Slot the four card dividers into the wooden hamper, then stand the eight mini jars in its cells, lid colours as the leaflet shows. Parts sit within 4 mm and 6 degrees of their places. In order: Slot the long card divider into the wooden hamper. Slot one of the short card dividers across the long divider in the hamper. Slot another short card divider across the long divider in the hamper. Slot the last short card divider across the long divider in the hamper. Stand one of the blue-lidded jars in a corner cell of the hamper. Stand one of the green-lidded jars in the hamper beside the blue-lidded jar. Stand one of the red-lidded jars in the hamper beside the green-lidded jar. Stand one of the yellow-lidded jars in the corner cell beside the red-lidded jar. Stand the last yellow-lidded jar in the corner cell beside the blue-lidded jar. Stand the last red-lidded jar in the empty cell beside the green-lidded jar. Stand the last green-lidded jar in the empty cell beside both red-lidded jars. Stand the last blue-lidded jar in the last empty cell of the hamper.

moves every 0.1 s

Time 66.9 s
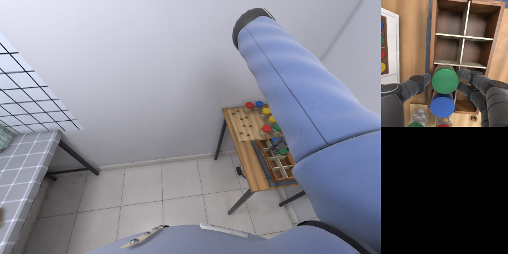C551 R632701370500600500401500484055t500461676i515538678m485538678e545548380

R499492502
R498481506t500499500
R495474515500499500500
R491475528500497500500e493481498
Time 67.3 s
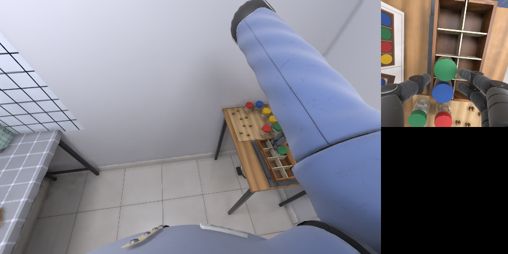C551 R631693376500600500402500482056t500460676i515539678m485538678e543543380

R488480539500495500500e492485499
R487486545499493500500e493493499
R487492549500493500500
R487498549500493500500
